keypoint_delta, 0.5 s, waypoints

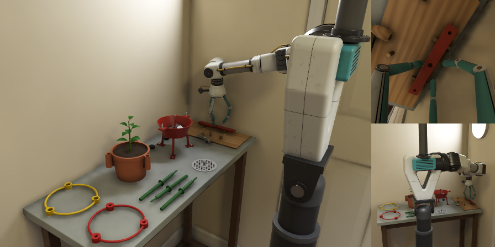R 175 618 1536, 7 99 9, 55 -11 83, 50, tips 0 -31 200, 27 15 199, -27 16 199. Base. Camera 1488, 1 38 92, 100 -2 0

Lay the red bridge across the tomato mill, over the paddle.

R501526501508498515490502487t500510500i491495500m509495500 B500500500
